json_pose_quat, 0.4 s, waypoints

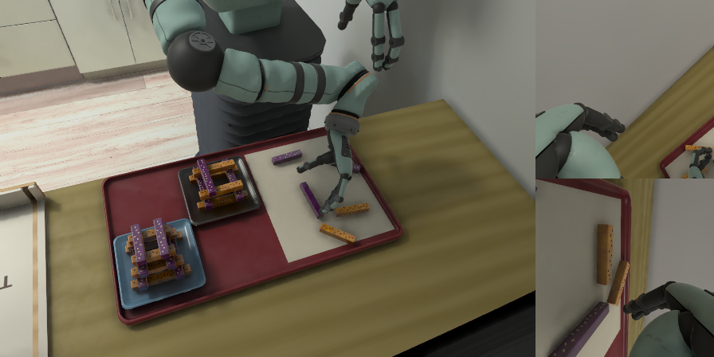R 522 -96 901, -1 -70 -72, 100 1 -2, 81, tips 13 -10 103, 18 86 105, 3 90 106. L 490 -50 1186, 0 0 -100, -100 0 0, 81, tips 13 10 103, 18 -89 104, 3 -89 105. Camera 858 -378 1497, -53 28 -80, 42 91 5
{"right": {"position": [0.522, -0.096, 0.901], "rotation": [0.260, 0.647, 0.663, -0.271], "gripper": 0.081, "thumb": [0.013, -0.010, 0.103], "index": [0.018, 0.086, 0.105], "middle": [0.003, 0.090, 0.106]}, "left": {"position": [0.490, -0.050, 1.186], "rotation": [0.000, 0.707, -0.707, -0.001], "gripper": 0.081, "thumb": [0.013, 0.010, 0.103], "index": [0.018, -0.089, 0.104], "middle": [0.003, -0.089, 0.105]}}

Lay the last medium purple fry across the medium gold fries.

{"right": {"position": [0.525, -0.092, 0.897], "rotation": [0.267, 0.662, 0.644, -0.277], "index": [0.018, 0.090, 0.104], "middle": [0.004, 0.090, 0.106]}}
